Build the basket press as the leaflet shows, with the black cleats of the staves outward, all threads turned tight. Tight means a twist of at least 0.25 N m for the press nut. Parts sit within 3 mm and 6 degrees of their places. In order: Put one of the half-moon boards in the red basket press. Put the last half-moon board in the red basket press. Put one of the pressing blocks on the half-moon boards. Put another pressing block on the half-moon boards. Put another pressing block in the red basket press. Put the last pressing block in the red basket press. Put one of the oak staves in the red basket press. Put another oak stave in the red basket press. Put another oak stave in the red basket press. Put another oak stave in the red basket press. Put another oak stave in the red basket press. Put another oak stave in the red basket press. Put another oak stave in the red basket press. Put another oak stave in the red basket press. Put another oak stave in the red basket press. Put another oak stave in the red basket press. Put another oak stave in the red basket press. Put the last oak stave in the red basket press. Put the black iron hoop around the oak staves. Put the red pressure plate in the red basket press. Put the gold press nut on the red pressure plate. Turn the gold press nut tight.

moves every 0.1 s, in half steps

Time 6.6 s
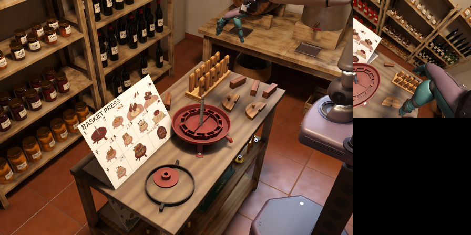C540 R559671590500600500420500560096t515488623i521606624m504606625r487607622l472604602e656606527

R503498501
B505498500
B516492500
B530484500
B538479500
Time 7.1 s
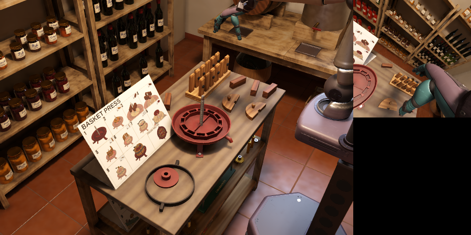C540 R556670594500600501420500560096t515488623i521606624m504606625r487607622l472604602e653606533

R499504510 B537481500
B525487500
hold
hold
hold
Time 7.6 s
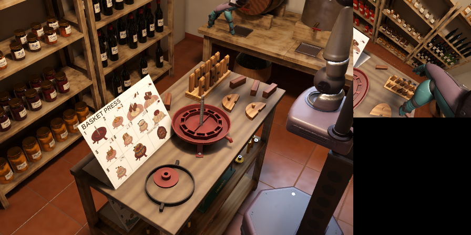C540 R551671607500600500420500560096t515488623i521606624m504606625r487607622l472604602e649606543

hold
hold
hold
hold
hold
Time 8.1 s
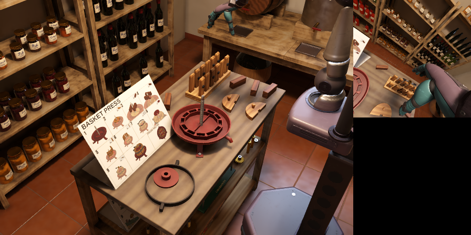C540 R551671606500600500420500560096t515488623i521606624m504606625r487607622l472604602e648606544

hold
R503506501e500508500
R503520501e500522500
R503540501e500538500
R503556501e498548501
R504562500e498552501
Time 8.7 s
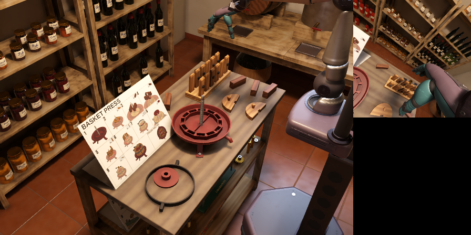C540 R551677606500600500420500560096t515488623i521606624m504606625r487607622l472604602e648611544

R504560500e500552500
R503552498e500552500
R502550499e500552500
R502546499e500552500
R503538501e502552499
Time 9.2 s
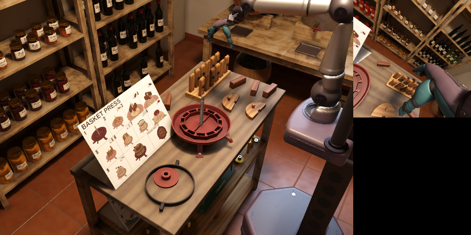C540 R551689606500600500420500560096t515488623i521606624m504606625r487607622l472604602e648622544

Re502536499
hold
hold
hold
hold
hold
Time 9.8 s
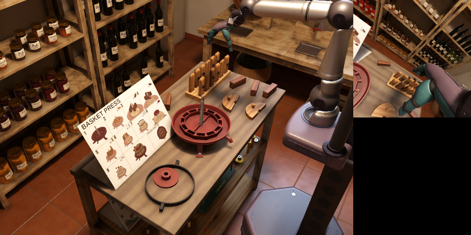C540 R551691606500600500420500560096t515488623i521606624m504606625r487607622l472604602e648627544

hold
Ri501500500r500489501l500498501
Ri502500500m501500500r500458494l502476507
Rm502500500r502436467l506446496
Ri502500500m502500500r503447447l507438468
Rr502475452l504460454
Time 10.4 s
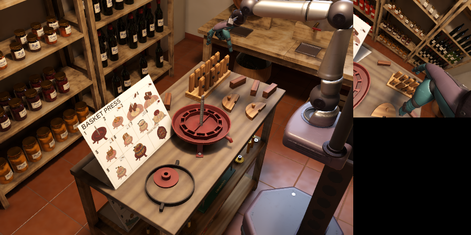C540 R551691606500600500420500560096t515488623i523605624m506606625r490540582l478542588e648627544

Rl502486464
Rr500500493
Rt500501500i500499500m500499500r500500497l501501493
R513494501500496500500t500512501i500485501m500488500
R529486505500488500500
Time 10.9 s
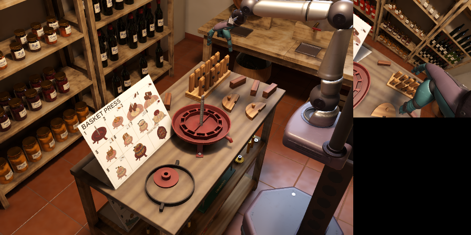C540 R552691606500600500419500559089t515494624i524597626m506600625r490540566l479539560e648627544

R557494511498472501500t500514501i500487500m500488500
R582516516497456502500t500512500i500489500m500488500
R585554517497440502500t500513500i500488500m500488500
R566588515497430502500t500513500i500488500m500488500
R544614510497422502500t500512500i500488500m500488500
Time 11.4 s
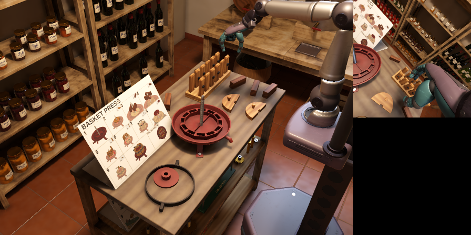C540 R565697609500600498405501531055t515511624i524580625m506583625r490540566l479539559e651626542

R526624507496420500500t500510500i500490500m500488500
R518624505496418500500t500509500i500495500m500490500
R514620503496420500500t500502500i500497500m500495500
R511620502496420500500t500503500m500497500
R508622502496420500500i500497499m500498499
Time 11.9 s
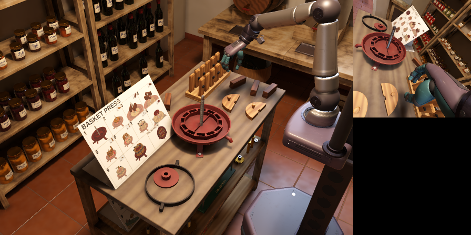C540 R569726610502600495405501468033t515522624i524570625m506570625r490540566l479539559e640630561

R507628500496420500500t501512498i499493499m500494498r500500498l500500498
R506632501497422499500t500505499i500497499m500497499r501500500l500499500
R504626500497430499500t500499500i500502501m500501501r500500501
R504614500499442498500t499495501
R503590498499458498500
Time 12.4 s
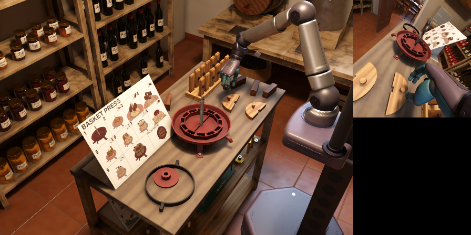C540 R570752610506600495433500425029t515525624i524569626m506569625r490540566l478538559e628644584

R502568499499470498500
R502542499
R502520499500492500500
hold
hold
hold
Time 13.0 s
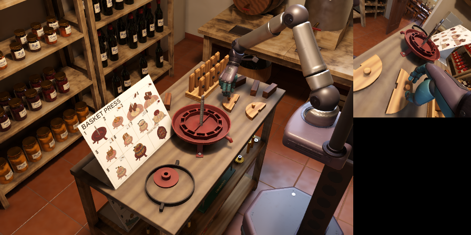C540 R570760610507600495441500419030t515524624i524570626m506569625r490540566l478538559e624650590

hold
hold
hold
R503498498
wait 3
R500516500t500502500i500498500m500499500
R500534500t501507499i500496499m500497499r500500499l500501499
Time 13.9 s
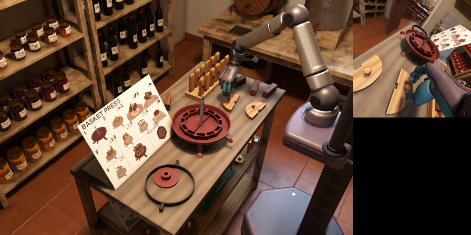C540 R570760610507600495441500419030t515524624i524570626m506569625r490540566l478538559e624650590

R500544500t500504500i500496500m500496500r500501500l500501500
R500542500t500506499i500497499m500497499r500500499
R502526499t500499500i500499500m500499500r500500501
R502512499
Rt500498501
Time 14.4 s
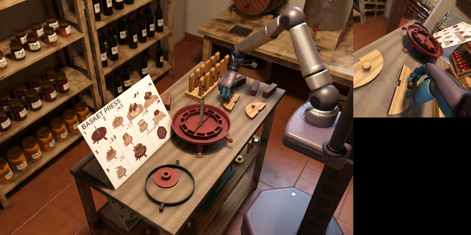C540 R570767610507600495441500419021t515530624i524565625m506566625r490540566l478539559e622653593

Rt500503500i500496500m500496500
Rt500504500
Rt500505500i500496500m500496500
Rt500504500i500496500m500496500
Rt500503500i500496500m500496500
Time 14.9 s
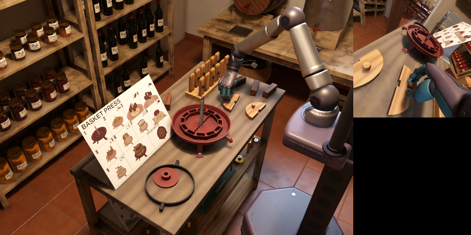C540 R570767610507600495441500419014t515532624i524562625m506562625r490540566l478539559e622654593

Rt500504500i500495500m500496500
Rt500503499i500499499m500499499r500500499
Rt501510497i499497498m500497498r500500498l501500498
Rt501516494i498494497m500495497r500500497
Rt501516494i498492497m500493497r500500497l501501497
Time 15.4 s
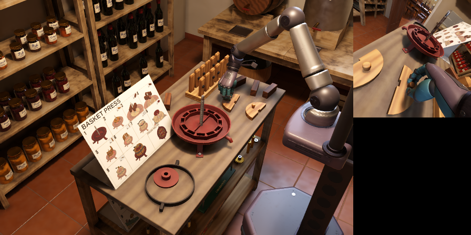C540 R570767610507600495441500419010t516535624i524560625m506560625r490540565l479539559e622654593

Rr500500497
Rm500492497r500500497l501500498
Rt501512496r500500497l500500498
Rr500500497l500500498
hold
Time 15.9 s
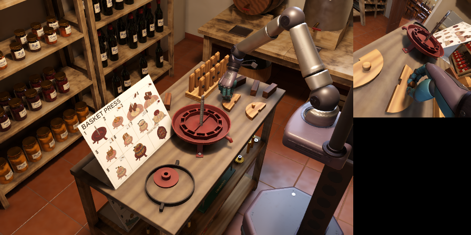C540 R570767610507600495441500419007t516537623i523559625m506559625r490540560l479540555e622654593

Rr500501497l500501498
R502494499
R502474499
R501448497t500513496r500501498l500501498
R495408496e512458456
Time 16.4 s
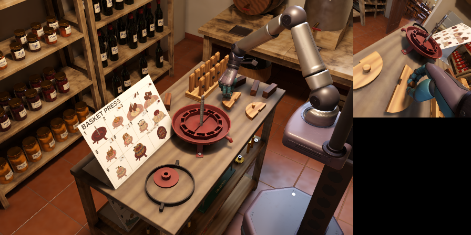C540 R570763610507600495441500419007t516537623i523559625m506559625r490541557l478542552e623652592

R483380492500502500500
R453370482501504502500r499501499
R424382470
R394420456501504502500
R373458443
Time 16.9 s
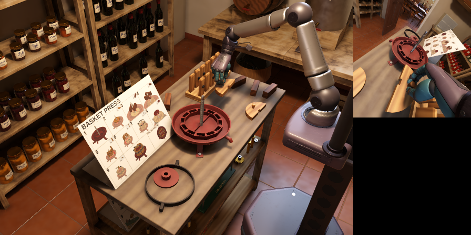C540 R559741606506600496440500420007t516537624i523559625m506559625r490542556l478542551e624644581

R365486427501504502500
R369496410501504502500
R384498394501506502500
R401498378
R421498365501504502500e462496448
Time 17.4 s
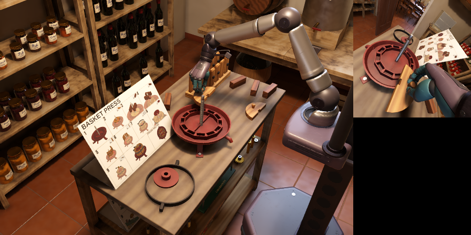C540 R532739587506600496437501422007t516537624i523559625m506559625r490542556l478542551e613647577

R437500360502504503500e471490443
R451506368
R464512388
R478524424
R490530454
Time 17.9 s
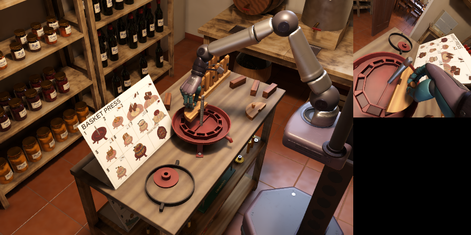C540 R521741561505600497436501423007t516537624i523559625m506559625r490542556l478542551e607646567

R497524481
hold
hold
hold
R503498501500502500500
hold
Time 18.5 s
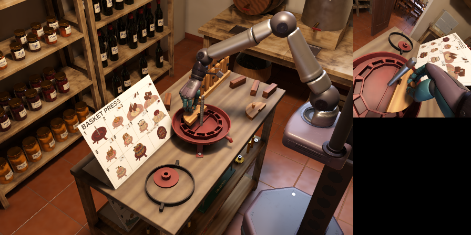C540 R520745559505600497436501424007t516537624i523559625m506559625r490542556l478542551e606647567

R507500500
R512502497
R516506495499500503500
R516506492
R516510495
